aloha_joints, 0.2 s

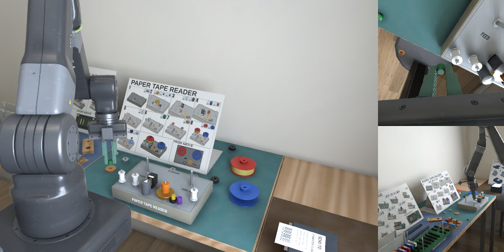R joints -29 42 118 -3 32 -4, 346 78 873, -16 -12 -98, 58 -81 0, 14. Torso joints 510. Base. Camera -298 -470 1389, 82 36 -43, 42 -91 4
[-0.507, 0.727, 2.052, -0.048, 0.566, -0.071, 0.13, 0.510, 0.000, 0.000, 0.000]

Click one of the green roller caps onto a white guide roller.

[-0.391, 0.726, 2.021, 0.049, 0.601, 0.067, 0.00, 0.510, 0.000, 0.000, 0.000]
